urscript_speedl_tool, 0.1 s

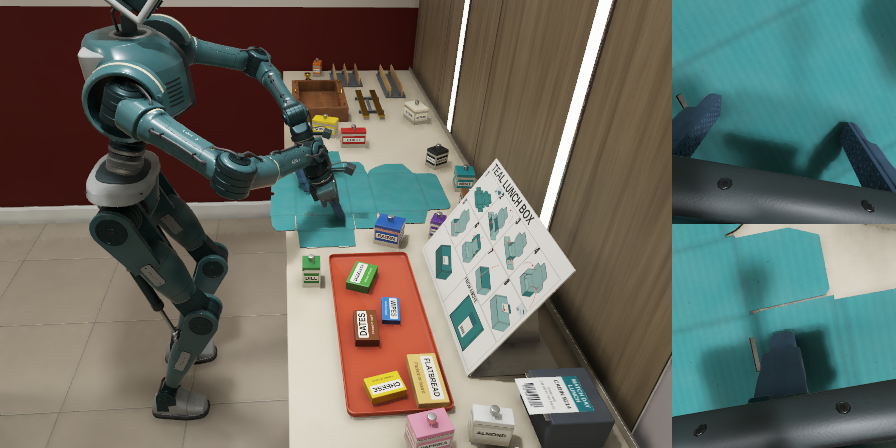R 31 840 1292, 41 91 3, 8 0 -100, 0. L -35 840 1482, 34 91 -25, -59 0 -81, 110. Base. Camera 1678, 1 56 83, 100 -2 0

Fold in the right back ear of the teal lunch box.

speedl(in_tool([-0.057, 0.039, -0.046, 0.00, 0.00, 0.00]), a=5) # right
rq_move(254) # right
speedl(in_tool([-0.029, 0.082, -0.024, 0.00, 0.00, 0.00]), a=5) # left
rq_move(0) # left
set_base([0.000, 0.000, 0.00])
